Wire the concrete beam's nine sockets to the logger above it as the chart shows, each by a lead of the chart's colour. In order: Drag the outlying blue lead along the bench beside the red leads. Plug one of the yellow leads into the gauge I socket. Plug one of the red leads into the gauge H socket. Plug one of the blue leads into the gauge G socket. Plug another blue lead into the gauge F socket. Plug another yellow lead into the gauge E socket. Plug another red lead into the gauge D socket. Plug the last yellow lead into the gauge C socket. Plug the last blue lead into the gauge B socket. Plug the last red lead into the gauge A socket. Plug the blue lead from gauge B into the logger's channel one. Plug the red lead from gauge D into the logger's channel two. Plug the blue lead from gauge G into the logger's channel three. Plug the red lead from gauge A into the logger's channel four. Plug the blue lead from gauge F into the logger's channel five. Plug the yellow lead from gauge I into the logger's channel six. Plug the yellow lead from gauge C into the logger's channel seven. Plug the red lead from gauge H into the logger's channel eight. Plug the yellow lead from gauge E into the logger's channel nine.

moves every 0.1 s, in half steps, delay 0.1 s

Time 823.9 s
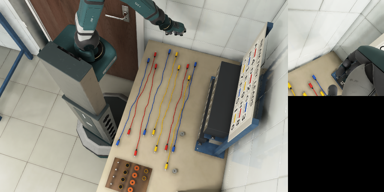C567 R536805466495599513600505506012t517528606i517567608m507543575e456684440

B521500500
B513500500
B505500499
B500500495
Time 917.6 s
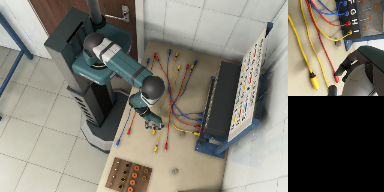C567 R508887356493585448599500487013t517527606i518567607m507544574e503756365

hold
hold
R502510501
R503524503500498500500
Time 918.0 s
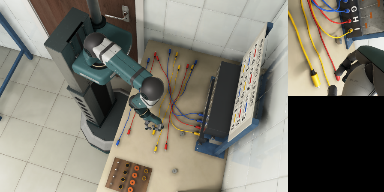C567 R508887355493585448599500486013t517527606i518567607m507544574e503756364

R505536504
R507540504500498500500
R505536504500498500500
R501532502t500505500i500495500
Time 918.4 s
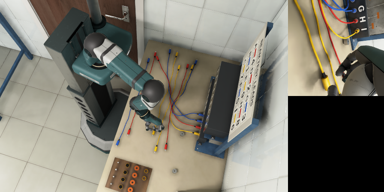C567 R509895356493585447599500487013t517527606i518567607m507544574e504763365

R499524502
R500516500i500495500
R500510500i501495500
Rt500501500i500495500
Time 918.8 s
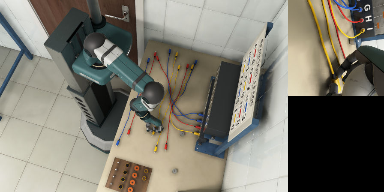C567 R509900356493585447599500488006t517532606i518561608m507544574e504769365

Rt500502500
Rt501500499
Rt501507496i501493496m500500498
Rt502513492i503488492m500500497
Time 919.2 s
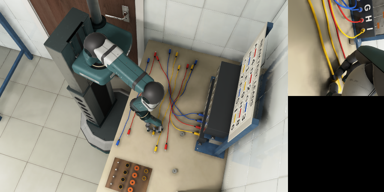C567 R509900356493585447599500488004t517532606i518559608m507544574e504769365

R500500500t502515492i503487492m500500497
Ri502487493m500500497
Rt502516492i501485492m500500497
Rt501512494i502489494m500500497
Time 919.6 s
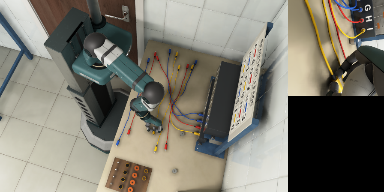C567 R509900356493585447599500488002t518534606i518557607m507544570e504769365

R498498499t501508497i502492497m500500497
R500484500t500506497i501493497m500500497
R501468502500498500500t501506497m500500497
R511454513499490504500m500500497
